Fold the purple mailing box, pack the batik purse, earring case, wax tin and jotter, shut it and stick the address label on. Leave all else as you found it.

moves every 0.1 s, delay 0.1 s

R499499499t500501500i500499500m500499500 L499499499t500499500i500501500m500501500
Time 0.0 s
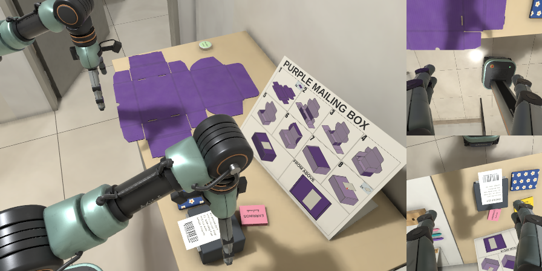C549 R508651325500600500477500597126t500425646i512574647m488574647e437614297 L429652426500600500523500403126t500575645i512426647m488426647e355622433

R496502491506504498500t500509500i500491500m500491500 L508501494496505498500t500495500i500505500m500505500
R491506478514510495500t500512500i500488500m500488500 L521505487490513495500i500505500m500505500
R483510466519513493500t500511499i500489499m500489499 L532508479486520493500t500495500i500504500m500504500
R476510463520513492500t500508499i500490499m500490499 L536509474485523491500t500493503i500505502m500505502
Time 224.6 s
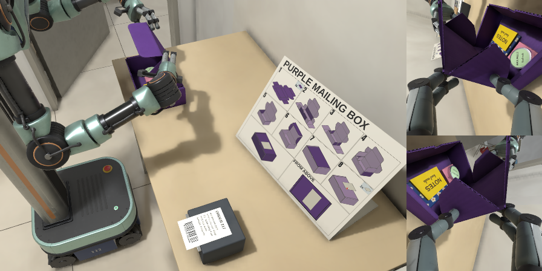C549 R471667465497539592510408539053t500465646i512536647m488534646e402659378 L452668517559539429466592522054t500536645i512464647m488466647e342659538

R488513495506500484500 L488513496506500484500i500503499
R489512496506500485500 L490512496506500485500
R493508497504500491500 L493508497504500490500i500503499
R497503499
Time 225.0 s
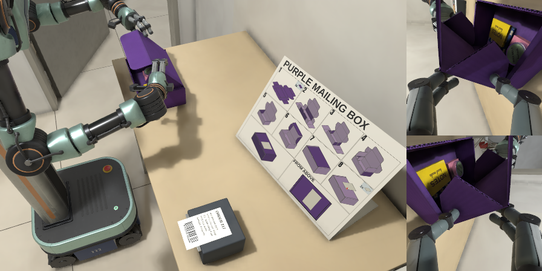C549 R467672463504532595492406532052t500465646i512535647m488534646e393659374 L448672516566532432485594529053t500536646i512466647m488466647e333659535

hold
R499500501500500500500
Rt500499499 Lt500499500
R499498498
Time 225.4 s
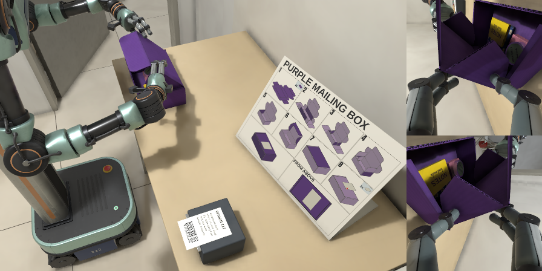C549 R468672463504532595492406532052t500465646i512534647m488534646e393659374 L448672516566532432485594529053t500536646i512466646m488466647e333659535

R499489486 Li500501500
R498480475500501502500t500496500i500502499m500505500
R498479479498507516500t500487500i500513499m500513500
R498484491495513531500t500480500i500522500m500520500
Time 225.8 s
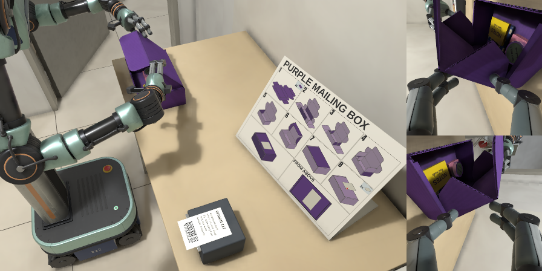C549 R467666456505533594501406533061t500459645i512537646m488539646e395653362 L448672516566532432485594529053t500535646i512465647m488466647e333659535

R499487500493516540500t500479500i500524500m500522500
R499488502493516541500t500486500i500516500m500515500
R499488501493517542500
R499488499493518543500
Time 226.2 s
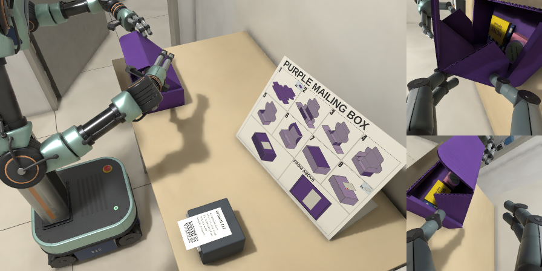C549 R467662457503545589559427535103t500439645i512560647m488560647e400652362 L448672516566532432485594529053t500535646i512465647m488466647e333659535

R499488499493518544500
R500488500492518545500 Lt500500499
R500487500492518546500 Li500503499
R500488500492518546500
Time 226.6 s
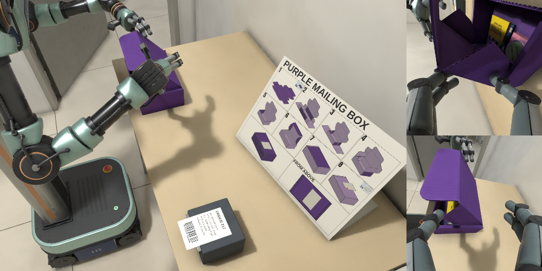C549 R467657456494554584596481519105t500438645i512560647m488560647e408653366 L448672516566532432485594529053t500535645i512465647m488466647e333659535

R495493509493515537500t500501500i500499500m500499500
R487501525495508522500
R481507537497503510500t500504500 Lt500500501i500503500
R479509542498501506500t500508501i500495501m500495501 Li500503500
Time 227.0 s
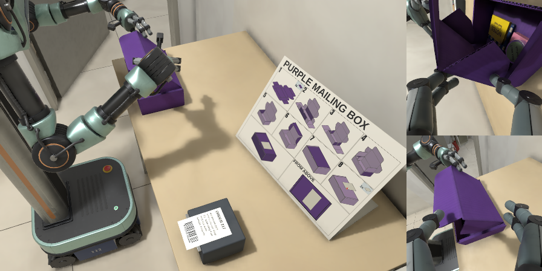C549 R463658464485556582598518506102t500440645i512560647m488560647e408659383 L449672515566532432485594529053t500535645i512465646m488466647e333659535

R481513532497502505500t500501500i500499500m500499500
R485518513497502504500t500503501i500496501m500496501
R488519499499501500500t500499500i500498500m500498500 L492493506i500504500
R492514495501501494500t500501500m500499500 L480481518i500503500
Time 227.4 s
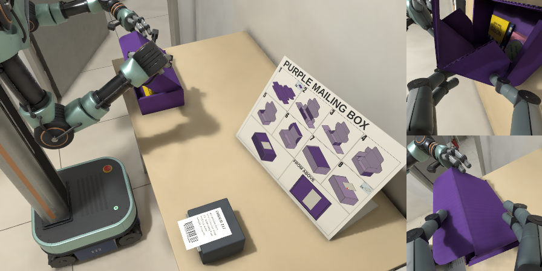C549 R457664473484557580597523503095t500444646i512556647m488556647e399663398 L447672517566531432485594529052t500535646i512467646m488466647e332658536

R493510496503501489500t500503500i500497500m500497500 L472473526i500499500
R493509498504501487500m500498500 L471473528
R494510498505501486500t500505500i500497500m500497500 L474476525i500498500
R496510498505502486500t500504500i500497500m500497500 L484484516
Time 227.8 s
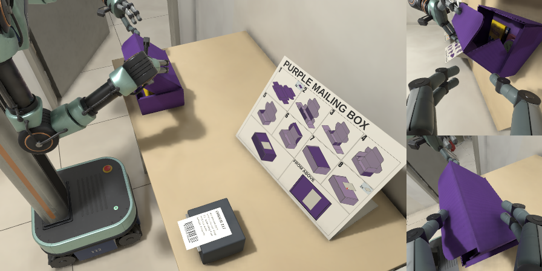C549 R454668472494555583600507502090t500446646i512553647m488554647e389663394 L436661528566532432485594529052t500535646i512467646m488466647e319640561

R497509498505502487500t500504500i500497500m500497500 L494492505i500499500
R498508498504502488500t500504500i500497500m500497500
R499508498504502488500i500497500m500497500
R498508499504502488500t500504501i500497500m500497500
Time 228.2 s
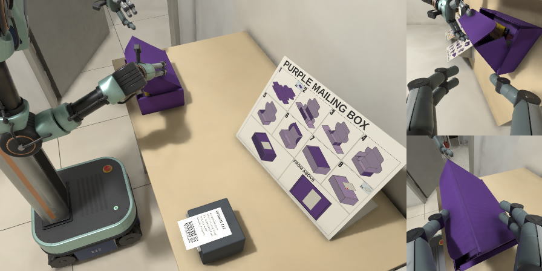C549 R454672471505550587599490500084t500449645i512550647m488550647e380662392 L435660529566532432485594529053t500535646i512466646m488466647e317635565

R498508499504502488500t500505501i500497500m500497500
R498508499505503488500t500505500i500497500m500497500
R498509498505503488500i500497500m500496500
R497511498506502487500t500504500i500497500
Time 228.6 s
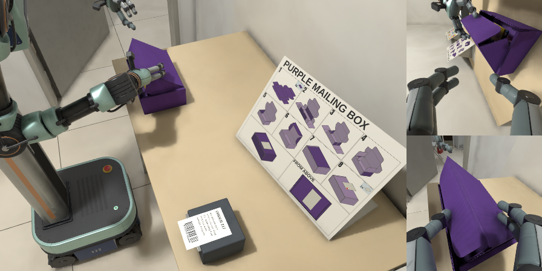C549 R453675471516543589596474496077t500453646i512547647m488548647e371660390 L435660529566531432485595529053t500535646i512466646m488466647e317635565

R497513498506502485500t500504500i500497500m500496500
R496513498503502492500t500504500
R495510498499502501500t500504500i500497500m500495500
R495509497t500505499m500494499
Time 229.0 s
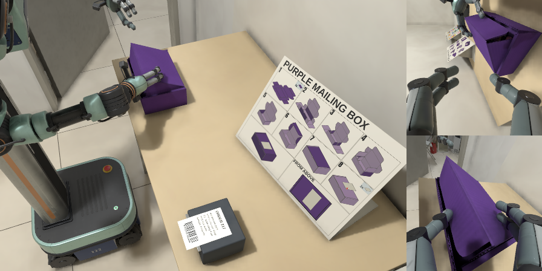C549 R452679471522537590593464492074t500454646i512544647m488548647e365658389 L435660529566531432485595529053t500535646i512466646m488466647e317635565

R495511497500500502500i500497499m500492499
R496508497499499506500t500507499i500495499m500490499
R496504498495498513500t500506500m500487500 L500499499
R498498500494498518500t500510500i500493500m500488500
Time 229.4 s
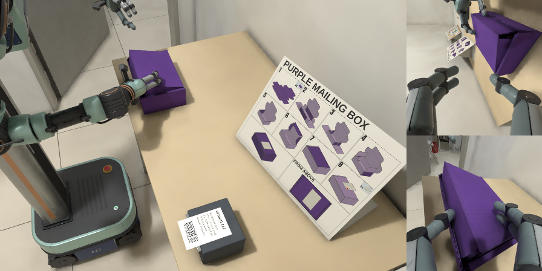C549 R450682470518541589596471494065t500460645i512539646m488545646e366659389 L435660529566531432485595529053t500535646i512466646m488466647e317635565

R498497500493498520500t500510499i500493499m500487499
R497500500494499518500t500504500i500497500m500490500
R496502499495500515500t500503500i500498500m500489500
R495504498495501513500t500502500i500500501m500490500
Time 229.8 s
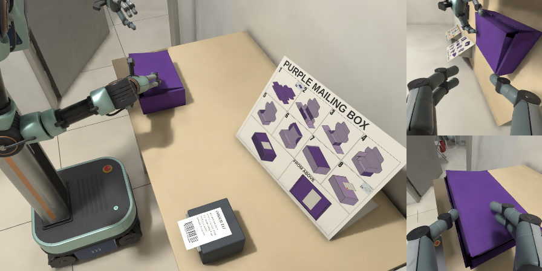C549 R449682470505552585600496497053t500466645i512534646m488539647e372661391 L435660529566531432485594529053t500535646i512466646m488466647e317635565

R496503498496501512500t500499500i500501500m500495500
R497503499496502511500t500496500i500503500m500498500
R498502499496502511500t500498500i500502500m500498500
R499502499495502510500m500497500
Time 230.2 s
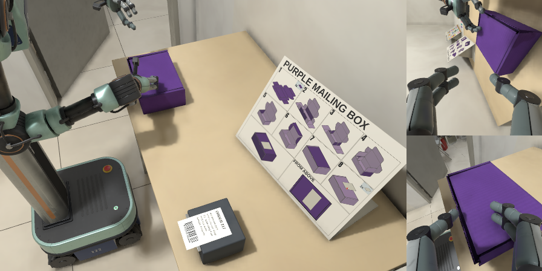C549 R448682470499557582599510494056t500464645i512536646m488538647e375661394 L435660529566531432485594529053t500535646i512466646m488466647e317635565

R499503499495502510500
Rm500496500
R497506498498500505500
R497506497499500503500m500495500
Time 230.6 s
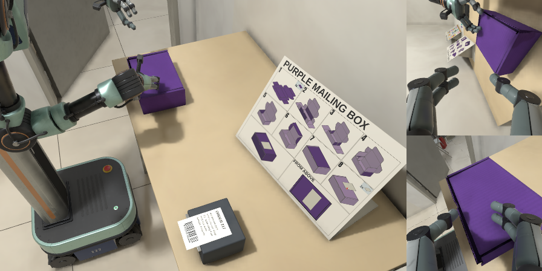C549 R448682470497559580598516492056t500464645i512536646m488538646e377662396 L435660529566531432485595529053t500535646i512466646m488466647e317635565

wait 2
Rm500494500
hold
L499499498
Rm500493500 L498498498
hold
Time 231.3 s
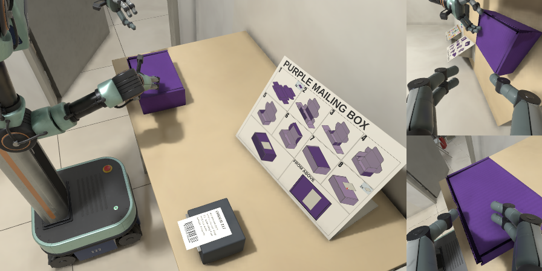C549 R448682470497559581598516492056t500464645i512536646m488537646e377662396 L435660529566531432485595529053t500535646i512466646m488466647e317635565

L499498498
hold
Rm500493500
R497504497
R497493494
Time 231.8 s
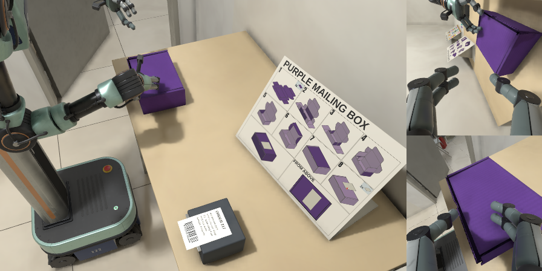C549 R448682470497559580598516492055t500464645i512536646m488535646e377662395 L435659529566531432485594529053t500535646i512466646m488466647e317634566

R497481490
R500471486m500499500
R501471482m500504500
R501471480m500505500
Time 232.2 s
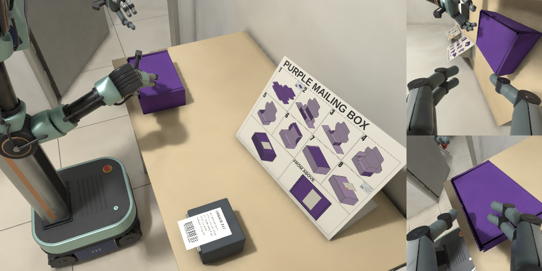C549 R448673465496560580598518492053t500464645i512536646m488532646e382661386 L435659529566531432485595529053t500535646i512466646m488466647e317634566

R501474481
R500483488
hold
hold
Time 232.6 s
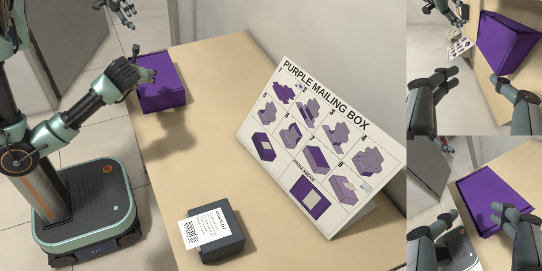C549 R448666460496560580598518492055t500464645i512536646m488535646e387659374 L435659529566532432485594529053t500535646i512466646m488466647e317634566

hold
hold
R499499498
R499499497
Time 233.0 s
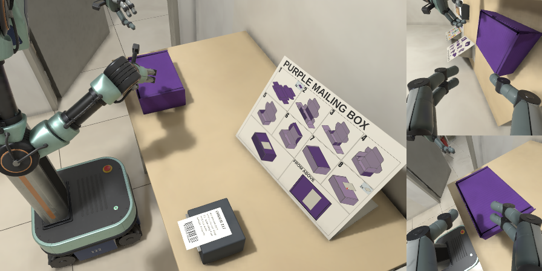C549 R448666460495560580598518492055t500464645i512536646m488535646e387658374 L435659529566531432485594529053t500535646i512466646m488466647e317634566

hold
hold
hold
B500496495
B501487481
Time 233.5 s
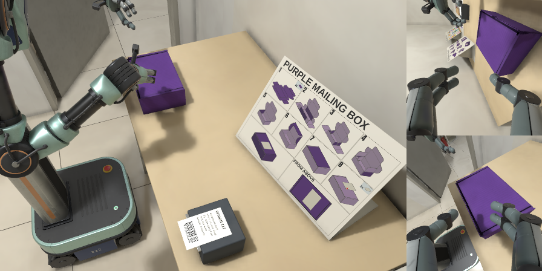C549 R448666460495560580598518492055t500464645i512536646m488535646e387658373 L435659529566531432485594529053t500535646i512466646m488466647e317634565

B502474463
B503463449
B502459443
B502463448
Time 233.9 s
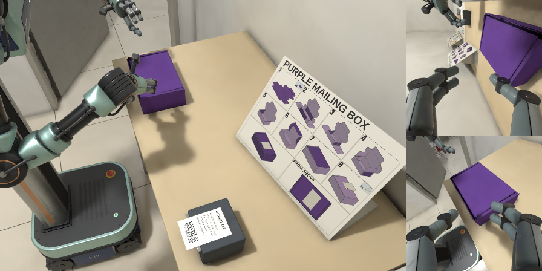C549 R453666439504560580597518481055t500464645i512536646m488535646e382658356 L447659510558531425488595530053t500535646i512466646m488466647e337635557

B502473462
B501488483
hold
hold
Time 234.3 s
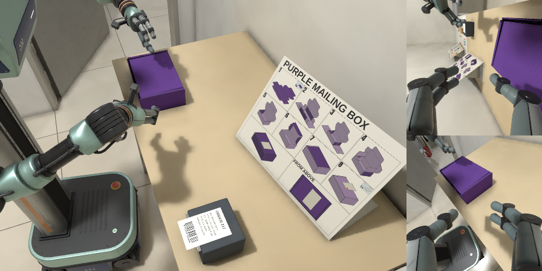C549 R455666420511559580594518473055t500464645i512536646m488535646e378658349 L456659490551532420491594532053t500535646i512466646m488466647e347634552

hold
hold
hold
hold
